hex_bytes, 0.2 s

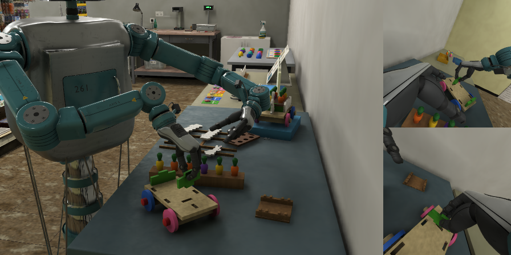R -7 432 904, 7 100 0, 71 -5 -71, 3, tips 15 36 124, 24 54 126, 7 55 125. L 86 380 1067, -86 42 -29, -32 0 95, 67, tips 15 9 124, 15 -103 125, 6 -43 74. Base. Camera 1403, 0 32 95, 100 0 0

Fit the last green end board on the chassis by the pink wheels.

73E8718A586D78C9A8FFF8008008008008008008008008008008008008008008004F7800800800800800800800800800800800800
